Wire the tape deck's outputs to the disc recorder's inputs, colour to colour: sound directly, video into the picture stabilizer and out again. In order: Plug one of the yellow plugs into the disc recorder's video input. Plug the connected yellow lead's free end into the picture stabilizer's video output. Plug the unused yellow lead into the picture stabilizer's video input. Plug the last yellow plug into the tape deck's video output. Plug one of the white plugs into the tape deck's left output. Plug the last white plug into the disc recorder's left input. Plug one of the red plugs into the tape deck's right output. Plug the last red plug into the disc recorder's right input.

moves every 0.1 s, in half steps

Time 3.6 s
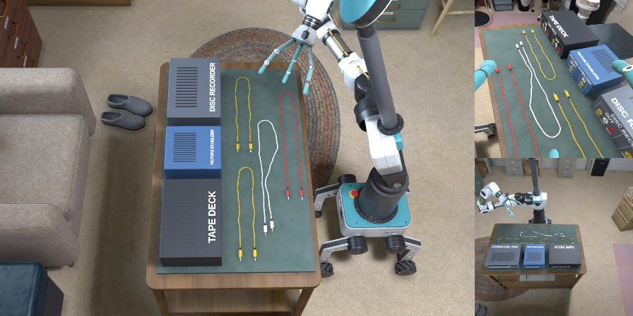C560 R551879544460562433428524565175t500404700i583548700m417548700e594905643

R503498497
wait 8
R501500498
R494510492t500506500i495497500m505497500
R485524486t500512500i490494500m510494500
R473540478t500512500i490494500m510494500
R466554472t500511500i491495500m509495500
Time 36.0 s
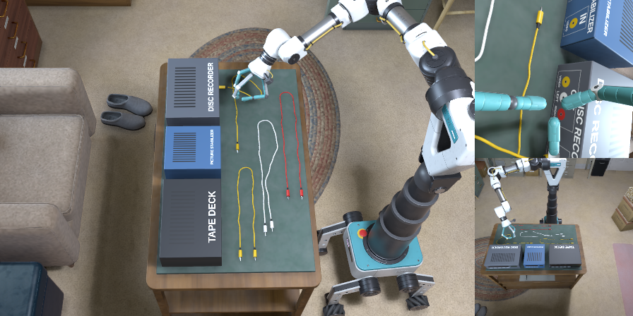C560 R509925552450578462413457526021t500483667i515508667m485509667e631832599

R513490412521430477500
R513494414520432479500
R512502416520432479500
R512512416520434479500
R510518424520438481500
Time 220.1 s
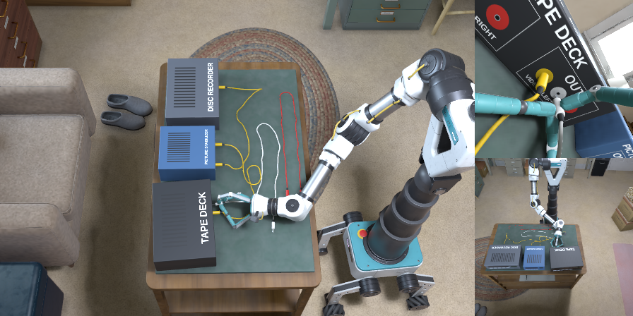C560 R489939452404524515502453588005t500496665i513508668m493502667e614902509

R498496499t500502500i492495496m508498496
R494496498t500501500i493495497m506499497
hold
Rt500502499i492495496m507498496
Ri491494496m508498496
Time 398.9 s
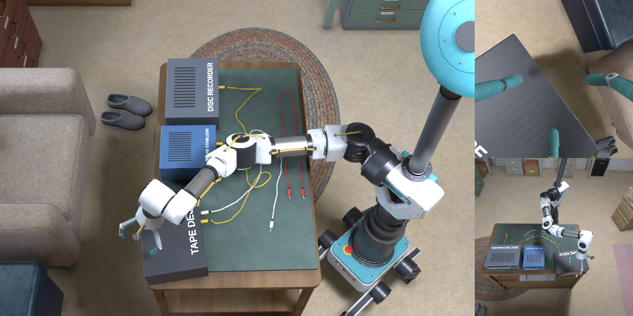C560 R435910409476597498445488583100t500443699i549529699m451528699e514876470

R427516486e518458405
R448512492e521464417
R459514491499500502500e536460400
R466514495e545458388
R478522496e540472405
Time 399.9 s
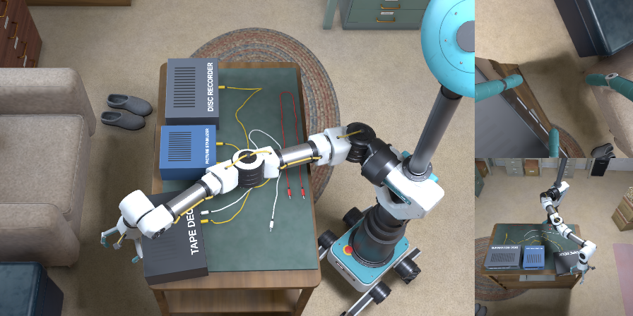C560 R419923406475597497445488583100t500443699i549529699m451528699e519870451

R516540502e484536535
R522528504500500500500
R527514507
R533506509500502500500
R534502511m492497500
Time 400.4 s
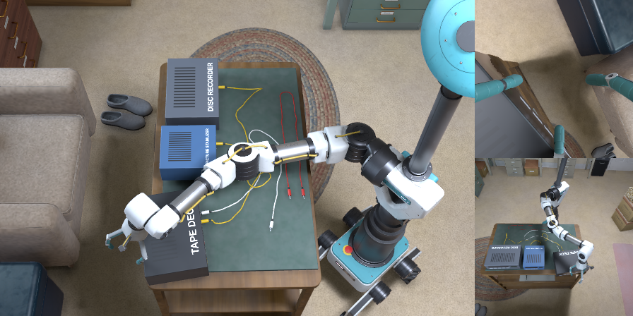C560 R422927407474597498445487582096t500443699i549529699m463532699e516875460

R533498515498504499500m488498500
R533496517498506499500m482495500
R536496518m477495500
R540492521498506499500m473495500
R542492522m469496500
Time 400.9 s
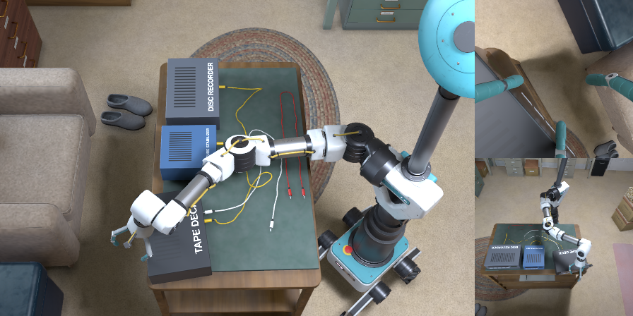C560 R426926409474597498446488583091t500445700i549529699m469531699e514877469

R544492520500506500500m465496499
R544494520t500498500m462496499
R544494520t500497500m459497498e497508543
R544494522498506499500m456497497e496504545
R544494520t500497500m453497496e498502545
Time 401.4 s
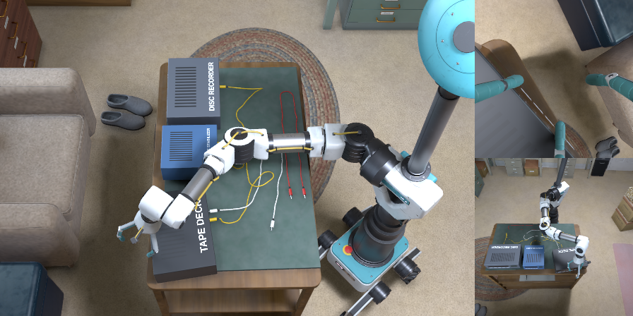C560 R431924412474596499448487584091t500445700i549529699m468530699e513878477

R544496520499506498500m451497496
R546498521t500497500m448498495
R548500521m445498494
R549498524501504496500t500497499m442497493
R549500524501504496500m439497492
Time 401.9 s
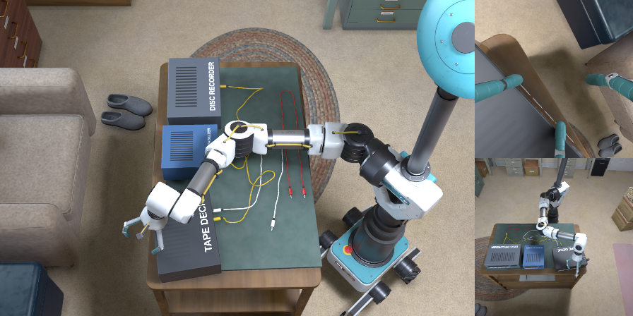C560 R436922414473596499450487586092t500443699i549529699m468530699e513878484

R549498524501504496500m436498491
R545498525m434498491
R539498525m432497490
R534498522502504494500
R528498520t500501500
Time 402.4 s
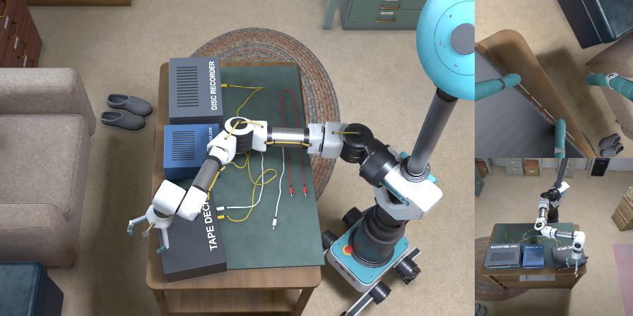C560 R439922415472596498450488586091t500441699i549529699m472528699e513879489

hold
Rt500502500
Rt500502500
Rt500502501m431502491
Rm431502491
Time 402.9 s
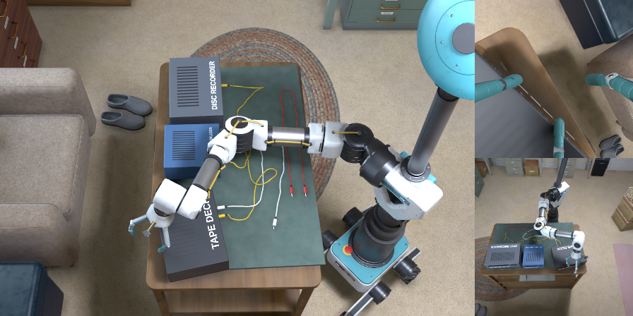C560 R440922416473596497449488585089t500443700i549529699m471526699e514879489

Rm431502491
hold
Rm431502490
hold
Rm431503490
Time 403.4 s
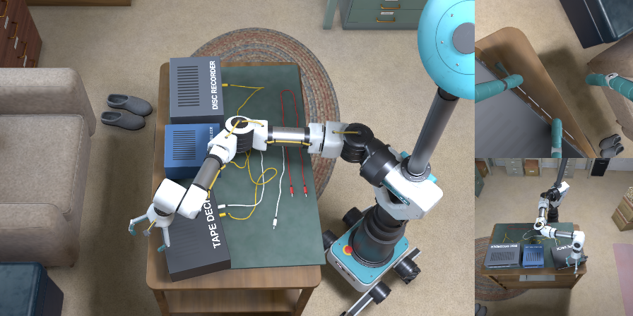C560 R440922416473596497449488585088t500444700i549529699m469522699e514879489

Rm431503490
hold
Rm432504490
hold
hold
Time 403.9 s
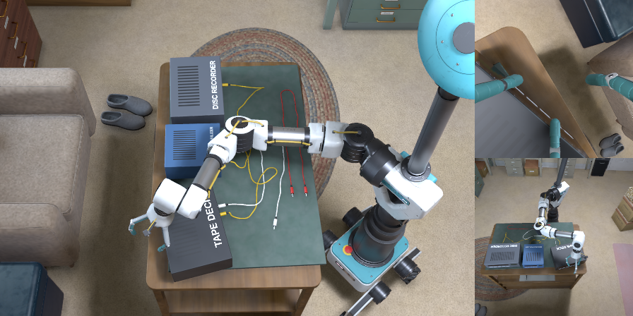C560 R440921416473596498450488585088t500444700i549529699m468520699e514879489

hold
hold
hold
hold
hold
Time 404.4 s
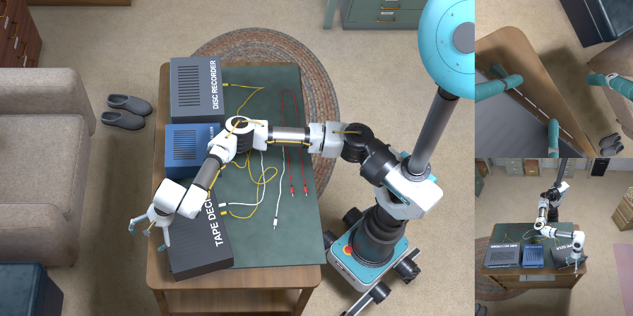C560 R440921416473596498450488586088t500444700i549529699m466519699e514879489

hold
hold
hold
Rm436509490
hold
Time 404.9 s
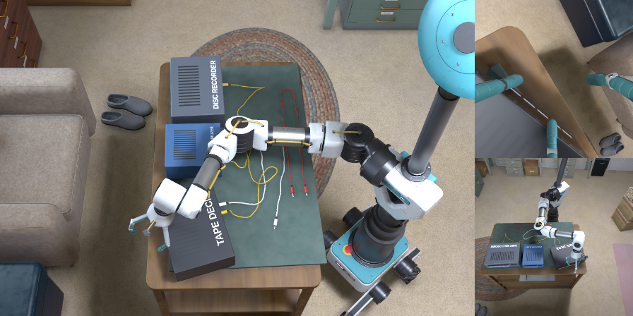C560 R440921416473596498450488586089t500444700i549529699m464517699e513879489

Rm437510491
Rm438511491
hold
Rm439512491
Rm440513491
